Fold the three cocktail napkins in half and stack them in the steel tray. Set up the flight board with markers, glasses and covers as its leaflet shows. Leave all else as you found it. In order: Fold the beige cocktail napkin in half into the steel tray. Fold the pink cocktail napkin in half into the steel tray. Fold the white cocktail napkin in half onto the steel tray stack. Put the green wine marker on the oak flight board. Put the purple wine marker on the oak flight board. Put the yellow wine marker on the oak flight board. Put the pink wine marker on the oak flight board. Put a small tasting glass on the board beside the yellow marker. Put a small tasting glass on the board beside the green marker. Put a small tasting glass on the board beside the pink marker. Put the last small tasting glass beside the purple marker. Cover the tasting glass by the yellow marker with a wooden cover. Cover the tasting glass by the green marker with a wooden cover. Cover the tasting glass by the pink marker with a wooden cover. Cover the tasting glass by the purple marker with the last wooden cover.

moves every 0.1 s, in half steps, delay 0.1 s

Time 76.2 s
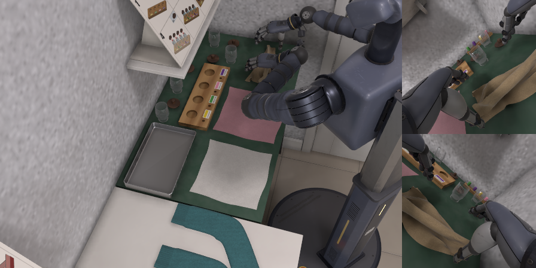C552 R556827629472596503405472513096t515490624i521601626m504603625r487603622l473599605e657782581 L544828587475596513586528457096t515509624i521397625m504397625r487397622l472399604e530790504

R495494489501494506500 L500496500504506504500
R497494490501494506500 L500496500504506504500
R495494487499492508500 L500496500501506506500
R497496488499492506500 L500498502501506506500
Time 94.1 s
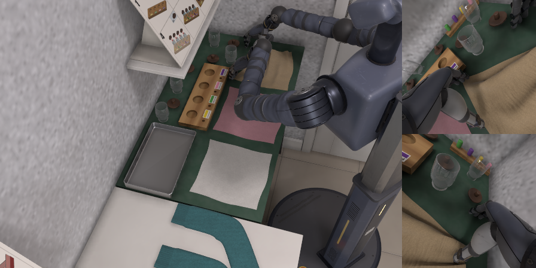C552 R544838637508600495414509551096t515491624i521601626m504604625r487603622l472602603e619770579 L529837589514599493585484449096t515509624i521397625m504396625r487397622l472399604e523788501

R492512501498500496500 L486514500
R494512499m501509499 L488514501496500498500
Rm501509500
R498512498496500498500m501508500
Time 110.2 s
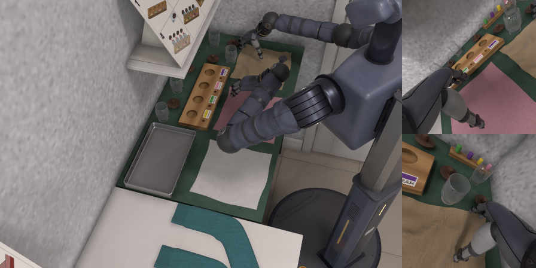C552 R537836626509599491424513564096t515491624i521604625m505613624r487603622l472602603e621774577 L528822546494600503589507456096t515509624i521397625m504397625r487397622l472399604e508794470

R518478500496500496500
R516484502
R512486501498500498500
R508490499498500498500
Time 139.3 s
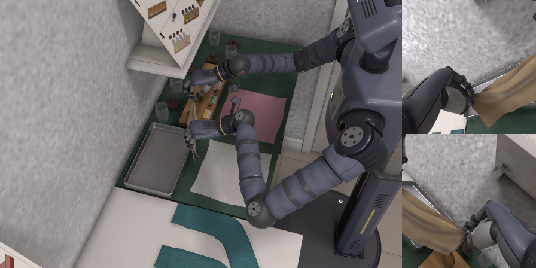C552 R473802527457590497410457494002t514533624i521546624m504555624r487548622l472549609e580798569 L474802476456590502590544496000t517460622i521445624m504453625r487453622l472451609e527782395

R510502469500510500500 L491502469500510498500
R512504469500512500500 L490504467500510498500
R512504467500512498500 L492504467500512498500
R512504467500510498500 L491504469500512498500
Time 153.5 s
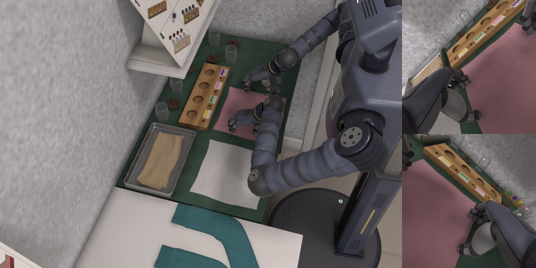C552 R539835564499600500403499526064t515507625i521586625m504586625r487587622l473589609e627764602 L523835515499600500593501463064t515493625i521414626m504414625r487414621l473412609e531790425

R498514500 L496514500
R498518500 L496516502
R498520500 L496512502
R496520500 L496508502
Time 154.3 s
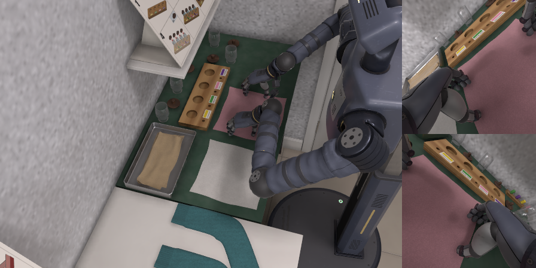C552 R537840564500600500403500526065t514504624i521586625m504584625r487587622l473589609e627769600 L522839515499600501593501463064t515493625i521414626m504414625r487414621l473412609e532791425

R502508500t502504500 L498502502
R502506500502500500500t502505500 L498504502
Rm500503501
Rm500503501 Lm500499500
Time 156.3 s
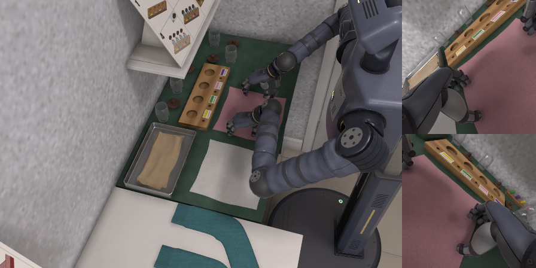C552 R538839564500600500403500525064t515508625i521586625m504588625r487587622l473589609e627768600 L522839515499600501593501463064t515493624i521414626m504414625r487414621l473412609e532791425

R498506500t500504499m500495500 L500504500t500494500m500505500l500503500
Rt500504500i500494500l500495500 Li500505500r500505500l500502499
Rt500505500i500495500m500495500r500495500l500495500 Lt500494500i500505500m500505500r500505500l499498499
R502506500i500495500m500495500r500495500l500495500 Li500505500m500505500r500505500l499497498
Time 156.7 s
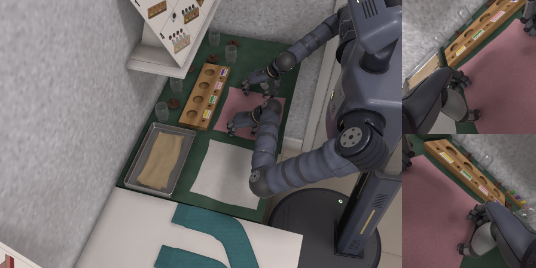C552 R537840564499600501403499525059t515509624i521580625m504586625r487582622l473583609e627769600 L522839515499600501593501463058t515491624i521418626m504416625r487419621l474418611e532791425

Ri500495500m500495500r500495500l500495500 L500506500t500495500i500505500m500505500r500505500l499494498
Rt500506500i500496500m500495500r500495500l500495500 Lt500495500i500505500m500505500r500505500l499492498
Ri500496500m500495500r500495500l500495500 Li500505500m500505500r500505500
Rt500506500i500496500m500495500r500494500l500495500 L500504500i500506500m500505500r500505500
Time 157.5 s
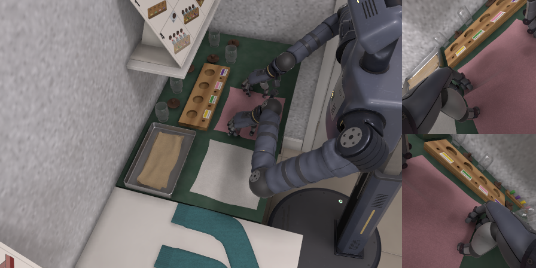C552 R537840564499600501403499525052t515509624i521570625m504583625r487568622l473570609e627769600 L522839515499600501593501463044t515485624i521432626m504421626r487431622l472410609e532791425

Ri500496500r500494500l500495500 Lt500495500i500506500m500506500r500505500
R502508500i500496500r500494500l500495500 Lt500495500i500506500m500506500r500505500
Ri500496500r500494500l500495500 Lt500495500i500506500m500506500r500505500
Ri500496500r500494500l500495500 Lt500494500i500506500m500507500r500505500
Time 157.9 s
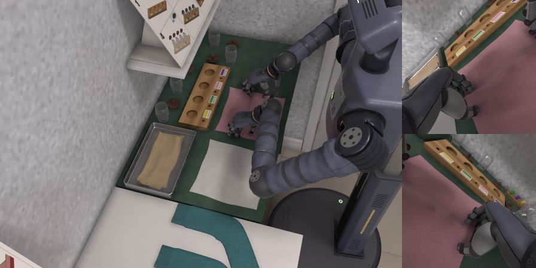C552 R537840564499600501403499525050t515509624i521566625m504583625r487561622l473564609e627769600 L522839515499600501593501463035t515482625i521439626m504425626r487437622l472410609e532791425

R502506500i500495500r500494500l500495500 Li500507500r500505500
Ri500494500m500501500r500494500l500495500 Lt501494499i500507499m500507499r500505500
Rt500505500i500498499m500499500r500502500l499502500 Lt501493499i500507499m500507499r500505500
Rt500510500i500496499m500497500r500512499l500510500 Li500507499m500507499r500505500
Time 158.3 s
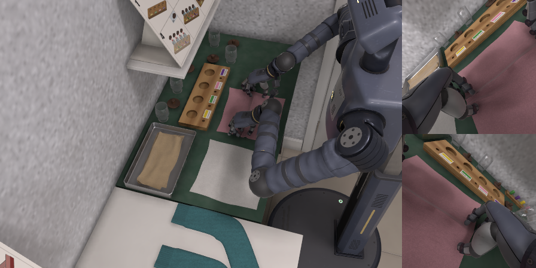C552 R537839565499600501403499525048t515510624i521564626m504583625r487554622l472558609e627769600 L522839515499600501593501463025t515478625i521446626m504431626r487443622l472410609e532791425

Rt500514499i500493498m500495500l500510500 Lm500506500r500505500
R504508500t501514499 Li500505499m500505500r500505500
Rt501513498i500493498m500496499r500501500l501500500 Lt500495500m500505500r500505500
Rt501511499i500495499m500495499r500498500l500497500 L498506500t500496500m500506499r500505500
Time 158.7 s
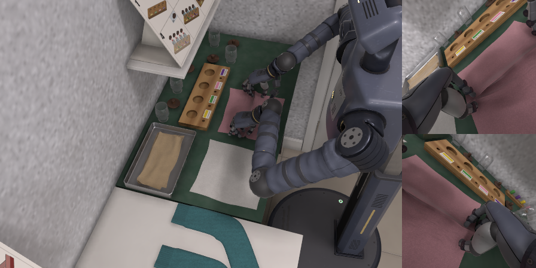C552 R538840564499600500403499525036t515518624i521558624m504580625r487566621l472568609e627769600 L522839515499600501593501463014t515474624i521452625m504437626r487449622l472410609e532791425

R500506500m500495500r500497500 Lt500496501m500506500
Lt500495500m500506500
Rt501509499i500497500m500497500r500498500l500498500 Lt500495500m500505500
R498504502t501508499i500497500m500497500r500497500l500497500 Lt500493500m500506500
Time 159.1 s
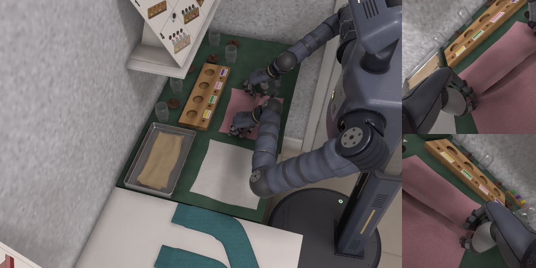C552 R538840564500600500403500525027t515523624i521554624m504576625r487563621l472565609e627769600 L522839515499600501593501462008t515471625i521453624m504442626r487453622l472410609e532791425

R498504502t501509499m500497500 Li500499500m500502499
Rt500508499i500497500m500497500r500497500l500497500 Lt500493499
Rt500507499i500497500m500497500r500497500l500497500 Lt500492499
R500506502i500497500m500496500 Lt500494498m501503499
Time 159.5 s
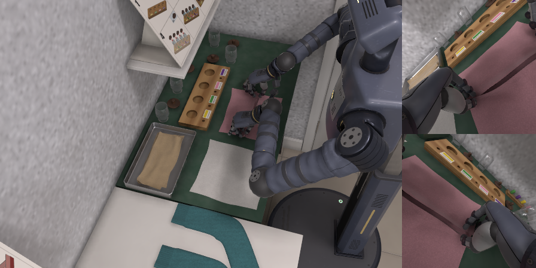C552 R538840564500600500403500525018t516528623i521551624m504573625r487560621l472562609e627769600 L522839515499600501593501462004t515467625i521450625m503444625r487453622l472410609e532791425

Rt500506499i500497499m500496500r500497500l500497500 L498506498498500500500t501491497i499505498m501504499
Ri500496499m500496500r500497500 Lt501489496i499507498
Rm500496499l500498500 Lm500503499
Rt500507499r500498500l500498500
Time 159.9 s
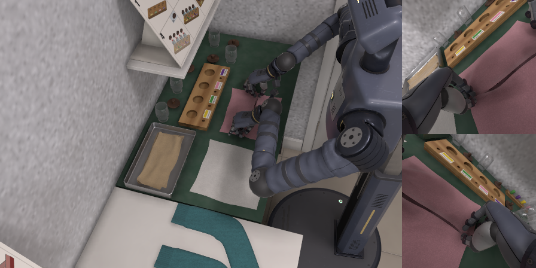C552 R538840564499600500403499525014t516530623i521548624m504570625r487556621l472559609e627769600 L522839515499600500593501462001t515465624i521451625m504446625r487453622l472410609e532791425

Ri499497500m500497500r500498500l500498500
Rm500498500
Rt500507498i500497499m500498500r500498500l501498500
Rt500508498i500497499m500497500r500498500l500497500
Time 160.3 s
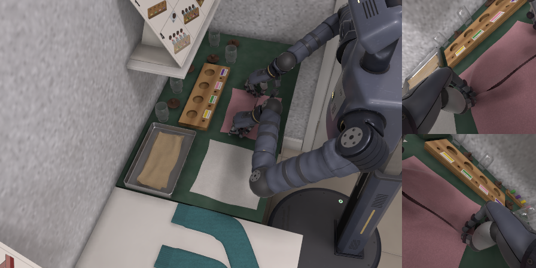C552 R538840564500600500403500525010t515531624i520546624m504567624r487554621l472556609e627768600 L522839515499600500593501462000t515464624i521451625m504447625r487453622l472410609e532791425

Ri500497499r500498500
R498506500
Rt501506499i500497499m500498500r500498500l500499500 L498506498
Rm500498500l501498500
Rt501506499r500498500
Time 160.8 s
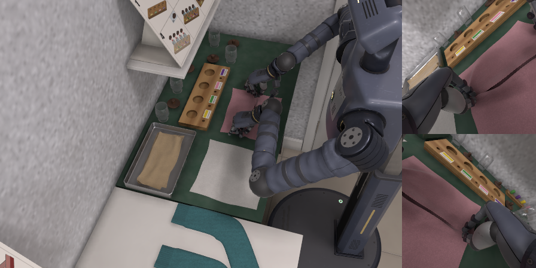C552 R538840564499600500403499525005t515535623i521545624m504564624r487552621l472553609e627769600 L522839515499600500593501462000t515464624i521451625m504447625r487453622l472410609e532791425

Rt501507499m500498500
Rm500498500l500499500
Rt501507498m500498500r500499500 L498508498
Rt501507498m500498500r500498500l500499500
Rm500498500l500499500
Ri499496498
hold
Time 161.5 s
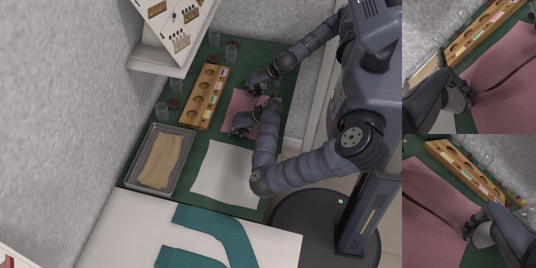C552 R538840564499600500403499525003t515535623i521545624m504562625r487549621l473551609e627769600 L522839515499600500593501462000t515464624i521451625m504447624r487453622l472410609e532791425

Rt501508498
hold
R500506502 L498506498
R500504502500500500500 L498504498
R500500502 L498500498
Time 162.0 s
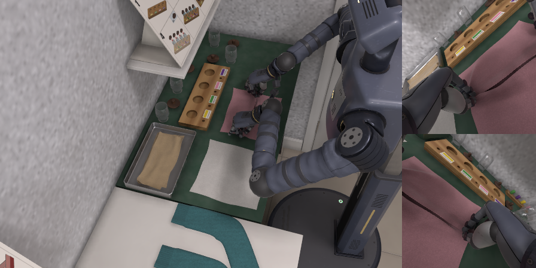C552 R538840564499600500403499525002t515536623i521545624m504562625r487548621l473551609e627769600 L522839515499600500593501462000t515464624i521451625m504447624r487453622l472410609e532791425

R500494500 L498496498
R500488500500500502500 L498490500500500502500
R500484498 L500486500
R500482498 L502482500502500502500
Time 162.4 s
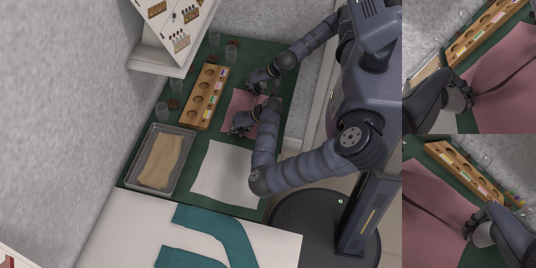C552 R538838565499600500403498525001t514537623i521546624m504560625r487548621l473551609e627768601 L522838515499600500593501462000t515464624i521450625m504448624r487453622l472410609e532791425

R500482498500500502500 L502482500
R500486500t501502501i500501500m500496500r500499500l500498500 L500486500
hold
Rt501503501i500504501m500496501r500503500l500503500
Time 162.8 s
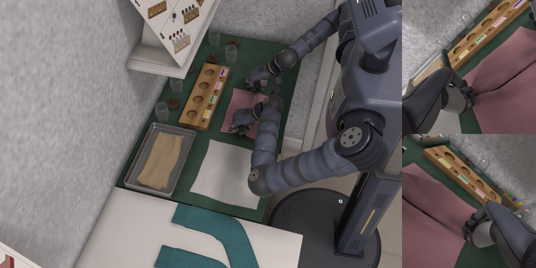C552 R538835564498600500403498525001t514537624i521547624m504559625r487548621l472550610e627765602 L522835515498600501593502462000t515463624i521450625m504448624r487453622l472410609e531790425

Rt501505500i500502501m500496501 L500500500
Rt501496500i500509501m500502501r500510500l499513501
Rt501487500i501517500m500512500r500518500l499517500
Rt501478500i500524500m500517500r500521500l499521500
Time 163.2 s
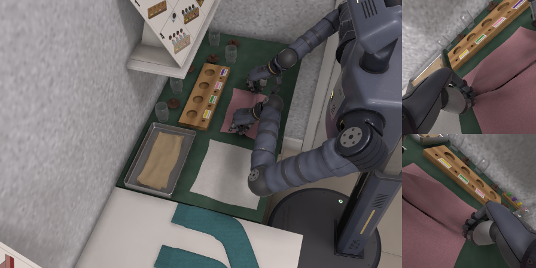C552 R538835564498600500403498525002t515538624i521554626m504556626r487554621l472557610e627765602 L522835515498600501593502462000t515463624i521450625m504448624r487453622l472410609e531790426

R498500500500500498500t500481500m500513499r501515500l500515500
R498502502i500512500m500512500r500511500l501511500
R496504502500500498500r500508500l501507499
R498506500498500498500m500505500
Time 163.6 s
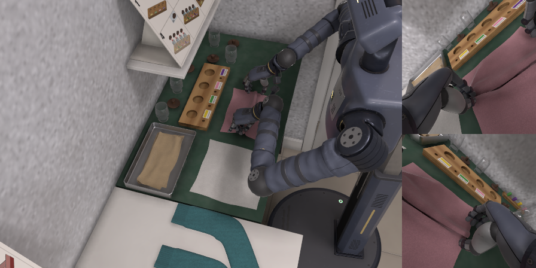C552 R537835565498600500403498525042t515518625i521576626m504574625r488574621l472577610e627765602 L522835515498600501593502462000t515463624i521450625m504448624r487453622l472410609e531790426

R498506500
R498506500500500498500
R500506500
R500508500
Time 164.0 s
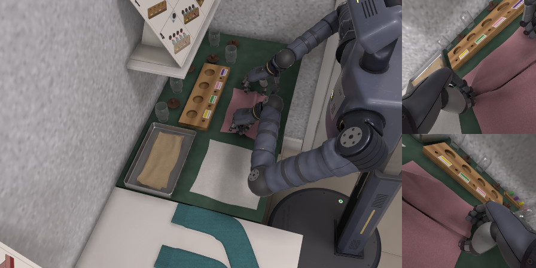C552 R537836565500600500403500525045t515516624i521577626m504577625r487578621l472580609e626767601 L522835515498600501593502462000t515463624i521450625m504448624r487453622l472410609e531790426

R500508500
R500508500
R500506500
R500506500
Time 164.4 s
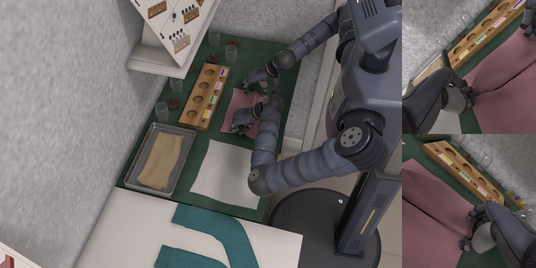C552 R537838565500600500403500525046t515516625i521577626m504577625r487578621l472580609e626768601 L522835515498600501593502462000t515463624i521450625m504448624r487453622l472410609e531790426

R500504500
hold
hold
R500502498
R500506498
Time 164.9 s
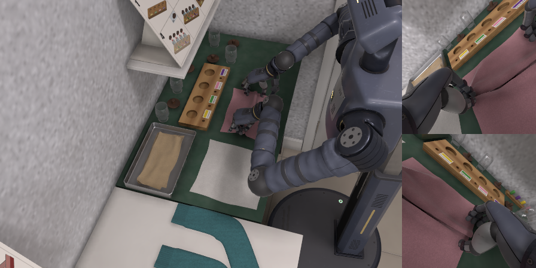C552 R537839565500600500403500525046t515516625i521577626m504577625r487578621l472580609e627768601 L522835515498600501593502462000t515463624i521450625m504448624r487453622l472410609e531790426

R500506500
R500506500
R502508500
hold
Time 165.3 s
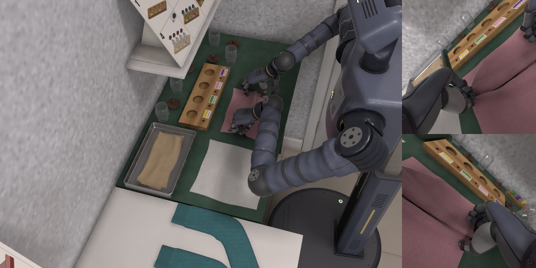C552 R537839565500600500403500525046t515516625i521577626m504577625r487578621l472580609e627769600 L522835515498600501593502462000t515463624i521450625m504448624r487453622l472410609e531790426

Ri500501500
R500506500
Ri499501500
hold
R502508500
Rt501500500
R502506502
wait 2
Ri501500500m500501501
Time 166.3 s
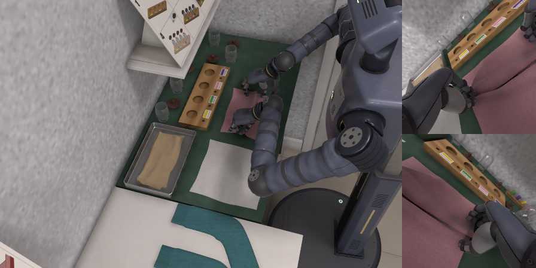C552 R537840565500600500403500525046t515516624i521577626m504577625r487578621l472580609e627769600 L522835515498600501593502462000t515463624i521450625m504448624r487453622l472410609e531790426

hold
Ri501500499
hold
Ri499500500
Rt501501500i500500501
R502508500t500505500i500496501m500495500r500495500l500494500
Ri500495500
R502506500i500494500l500494500
Rt500505500i500494500m500499500r500495500l500494500
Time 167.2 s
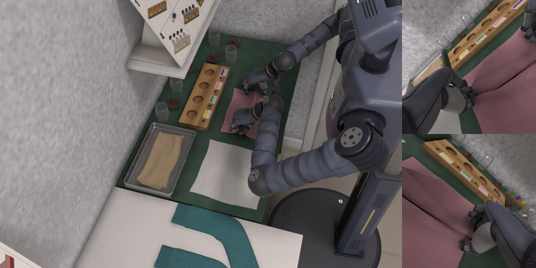C552 R537839565500600500403500525043t515516625i521574626m504576626r487574621l472575609e627769600 L522835515498600501593502462000t515463624i521450625m504448624r487453622l472410609e531790426

Rt500501500i500495500m500501500r500495500l500494500
Ri500494500l500495500
Ri500494500r500495500l500495500
Ri500493500r500496500l500495500
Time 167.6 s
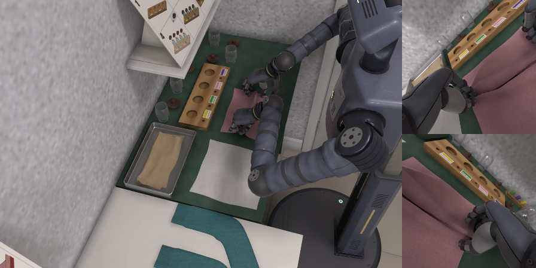C552 R537839565500600500403500525041t515517625i521570626m504576625r487569621l472568609e627769600 L522835515498600501593502462000t515463624i521450625m504448624r487453622l472410609e531790426

R502508500t500504500i500497499m500499500l501500500
Rt501508499i500495498m500497499l501501500
Rt501513498i500492498m500495499r500499500
hold
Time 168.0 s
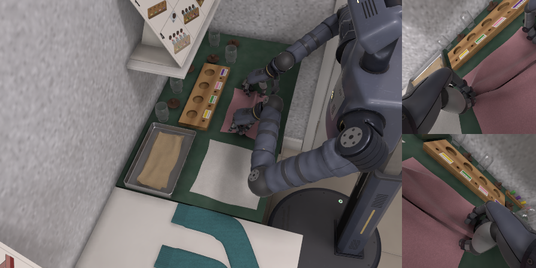C552 R537840565500600500403500525036t515519624i521565625m504574625r487565621l473567609e627769600 L522835515498600501593502462000t515463624i521450625m504448624r487453622l472410609e531790426

Rr500499500l500499500
Rt501510499i499498500m500498500r500498500l500498500
R498504502t501509499i500498500m500497500r500498500
Rr500498500l500498500
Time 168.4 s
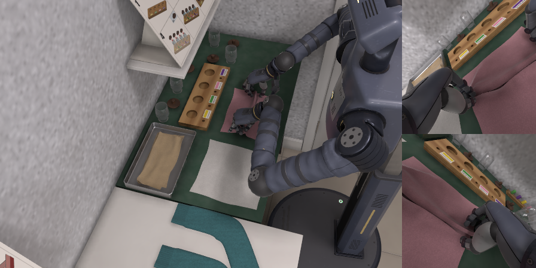C552 R537840565500600500403500525026t515524624i521560624m504571625r487564621l473566609e627769600 L522835515498600501593502462000t515463624i521450625m504448624r487453622l472410609e531790426

Rt501508499i500497500m500497500r500497500l500497500
R500506500t500506499m500497500r500497500
Rt500506499i500497499m500497500r500497500l500497500
Rt500505499i500497499m500496500r500497500l500497500
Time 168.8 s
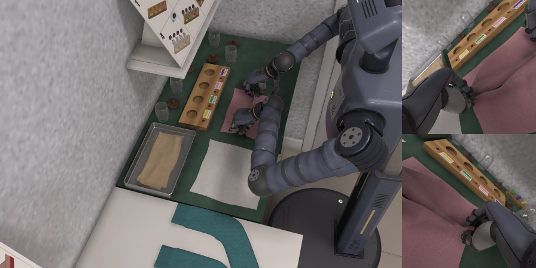C552 R537840565500600500403500525015t516532623i521557625m504568625r487560621l473563609e627769600 L522835515498600501593502462000t515463624i521450625m504448624r487453622l472410609e531790426

Ri500497499
Rr500498500
R504508500t500502500i500498500m500496500l500499500
Rt500502500i500498500r500499500l500499500
Rr500499500
